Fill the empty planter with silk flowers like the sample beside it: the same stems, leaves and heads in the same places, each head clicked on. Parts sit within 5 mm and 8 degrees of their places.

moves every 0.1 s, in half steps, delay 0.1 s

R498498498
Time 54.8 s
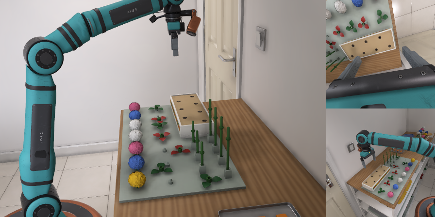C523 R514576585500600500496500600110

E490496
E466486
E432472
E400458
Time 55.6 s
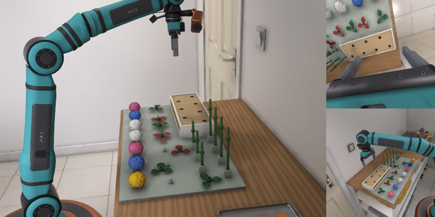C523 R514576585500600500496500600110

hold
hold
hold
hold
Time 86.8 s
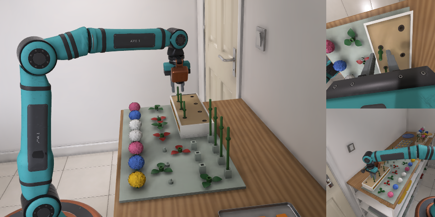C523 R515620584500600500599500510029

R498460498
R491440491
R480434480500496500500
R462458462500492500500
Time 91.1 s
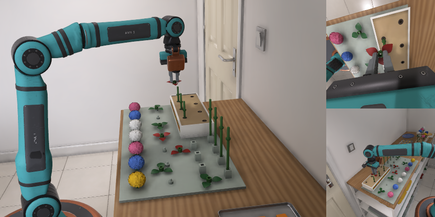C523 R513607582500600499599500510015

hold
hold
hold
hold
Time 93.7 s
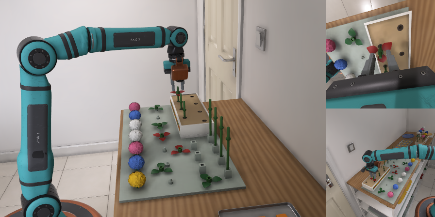C523 R515614583500600500600500509029

R494424409500528498500
R495446385500534500500
R495470372500538500500
R496488366500540500500
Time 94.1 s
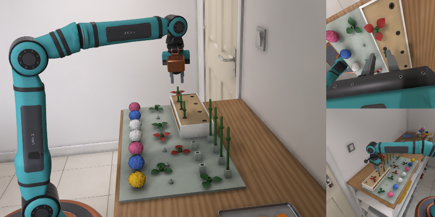C523 R514604567500600500600500493029

R496502366498540500500
R495510367498540500500
R495520368498540500500
R495528368499540498500
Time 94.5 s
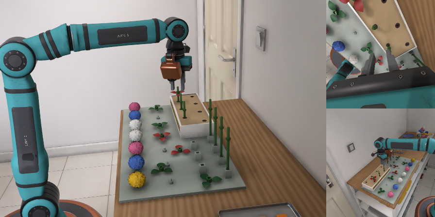C523 R514605540500600500594500465029

R494536370499540498500
R495542373498540501500
R494552378498540501500
R495560381498540501500
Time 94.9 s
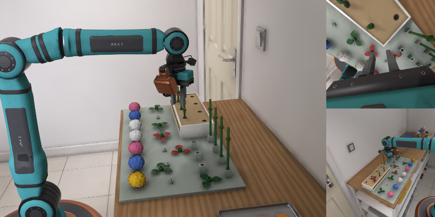C523 R513613517500600501582501442029

R496572390497540500500
R497584400497540500500
R496590425497534500500
R496582452499526499500
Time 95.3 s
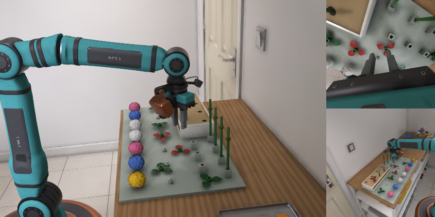C523 R513625500500600500567500426029

R497560476498516499500
R497530490
hold
hold
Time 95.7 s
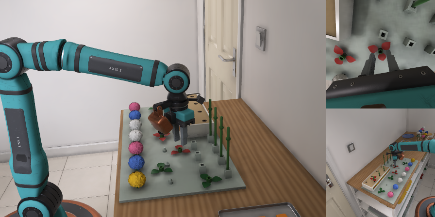C523 R512635495500600500560500420029

hold
R499498502
hold
R499500504
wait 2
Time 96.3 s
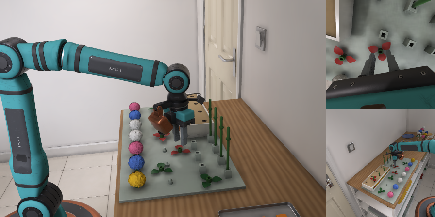C523 R513635496500600500560499420029

hold
R496512499
R494526498
R494534498
R496530499
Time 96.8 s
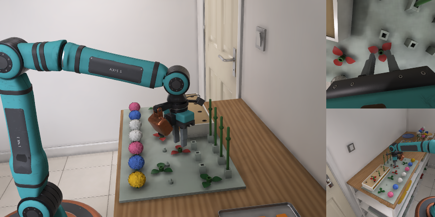C523 R512638496500600500560499420029

R496518499
hold
hold
hold
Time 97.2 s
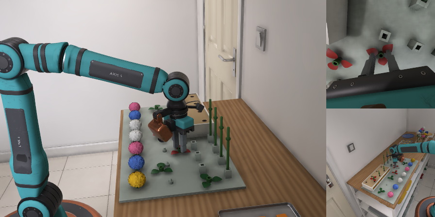C523 R512642495500600500560499420029

R500496500502500501482
hold
hold
R497498500
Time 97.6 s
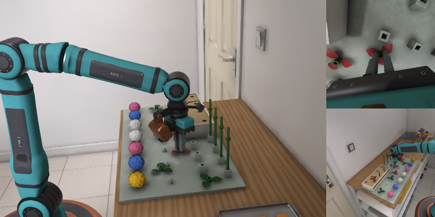C523 R512642495500600500560500420015

R497494500
R497474500498498499496
R499448502498496499500
R499430512500482500500
R501426521500470500500
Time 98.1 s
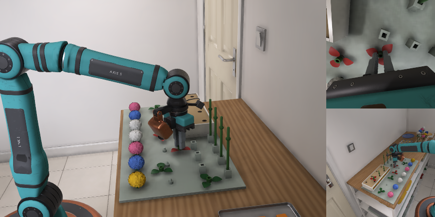C523 R512638495500600500561500420015

R504432534500460500500
R505438545500458500500
R509444555500456500500
R509450560500456500500
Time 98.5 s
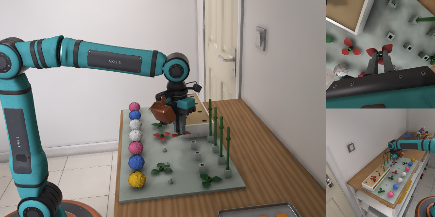C523 R513626501500600500576500435015

R510454565502456499500
R508458566502458499500
R509460568502458499500
R509462568501458502500
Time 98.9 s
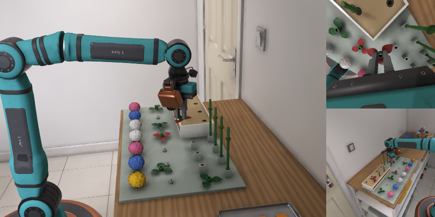C523 R515617514500600500592500462015

R511466569500456500500
R510468570500456500500
R510472572502456500500
R510472571502460500500
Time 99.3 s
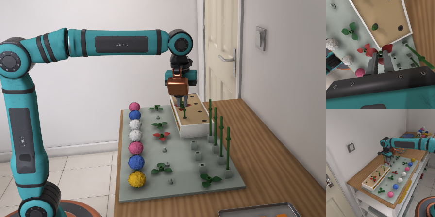C523 R517611526500600499599500489015

R509480568502466500500
R509484558500476500500
R504492536
R501496516
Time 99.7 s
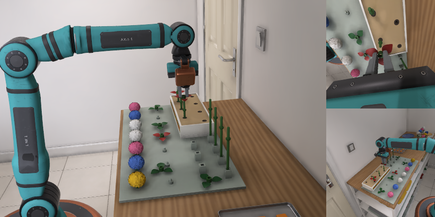C523 R519607537500600500600500508015

hold
hold
hold
hold
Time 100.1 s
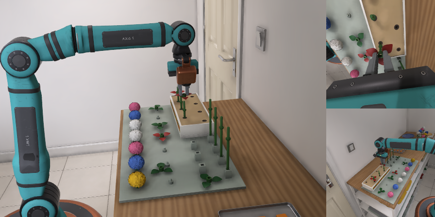C523 R519607539500600500600500509015

hold
hold
R496496498
hold
hold
R498498498
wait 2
R498510500
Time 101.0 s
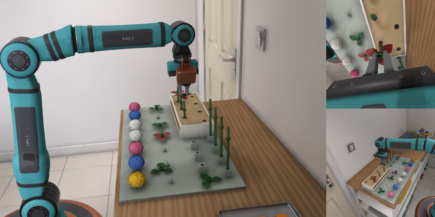C523 R519607539500600500600500509015

R498522500
R498528500
R498528498
R498530498
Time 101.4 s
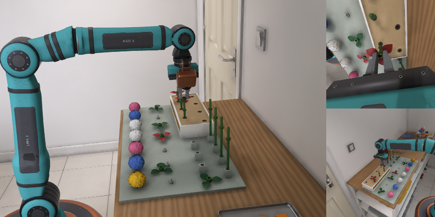C523 R519611539500600500600500509015

R498532500
R498532500
R498530500
R498524498
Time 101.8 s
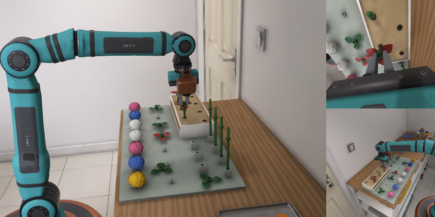C523 R519617539500600500600500509015

R498516500
R498508500
hold
hold
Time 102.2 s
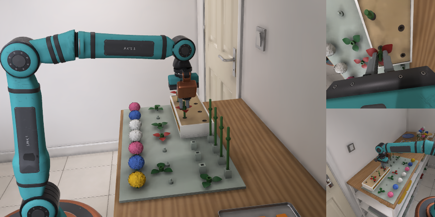C523 R519621539500600500600500509015

R498498498500498500515
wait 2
R498498500
R498494500
R498474500
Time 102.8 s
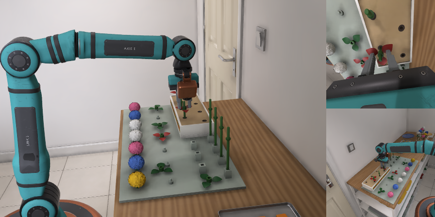C523 R519621539500600500599500510030

R496450500
R488430501
R476430504
R447468511
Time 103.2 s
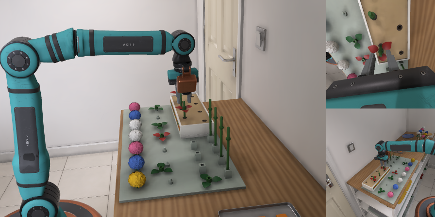C523 R519614539500600500599500510030

R422516516
R410554519
R412570517
R424582514502500500500
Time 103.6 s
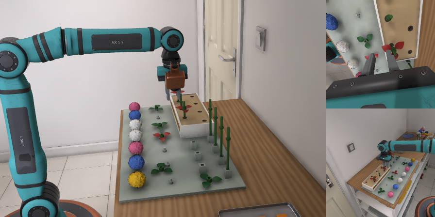C523 R507613542500600499599500510030

R436586512
R457578506
R476562504
R490536501
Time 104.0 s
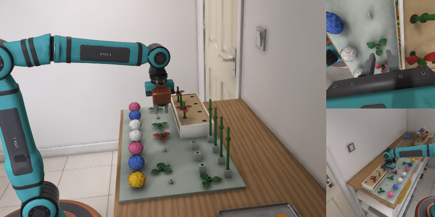C523 R495629544500600500599500510030

hold
hold
hold
R498512500
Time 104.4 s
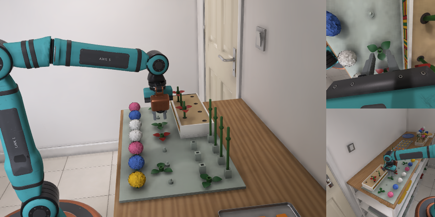C523 R494634544500600500599500510030

R496528500
R494534499
R494528499
R496516500
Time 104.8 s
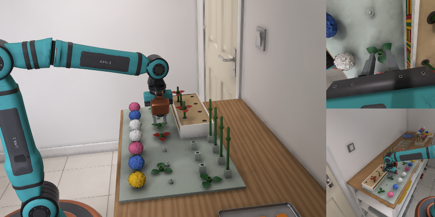C523 R494638544500600500599500510030

hold
hold
hold
R498498498500500500482
hold
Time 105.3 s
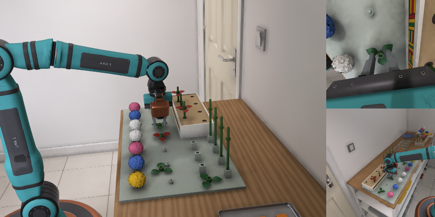C523 R493640544500600500599500510026

hold
hold
R498486500
R498464500500500500495
R502436502
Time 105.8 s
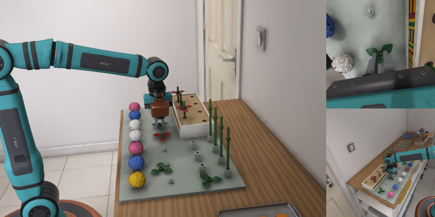C523 R493639544500600500599500510015

R509412507
R519400514
R530396523
R543404533
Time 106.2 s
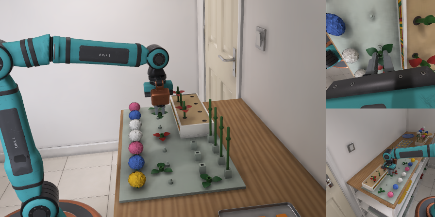C523 R496623546500600500599500510015

R556414542
R567432549
R575450556
R571470554
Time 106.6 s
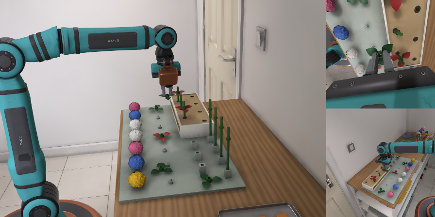C523 R505610552500600500599500510015

R560488544500500498500
R539500530
hold
hold
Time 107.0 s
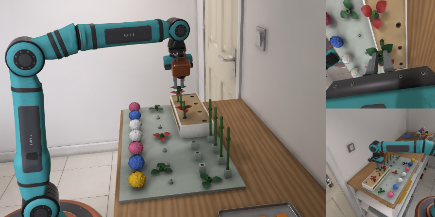C523 R516607561500600500599500510015

hold
R500510500
R500524500
R500530500
